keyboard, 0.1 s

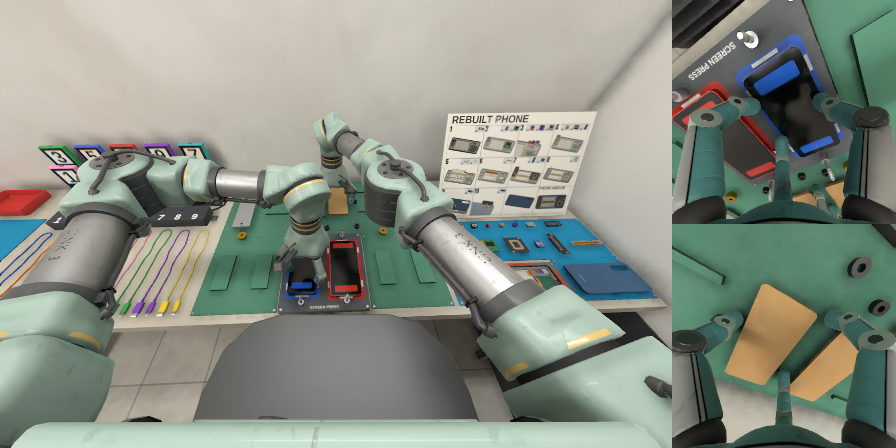R -11 502 541, 0 100 0, -100 0 -3, 101, tips 0 -59 147, 51 29 147, -51 29 147. L -67 484 289, -5 100 -5, -100 -5 -3, 64, tips 0 45 147, 31 -21 146, -31 -21 145. Base. Head 0 48. Camera 518, 0 75 67, 100 0 0

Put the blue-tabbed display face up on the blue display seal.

L> z15 thumb 0 2 0 index 3 -2 0 middle -3 -2 0
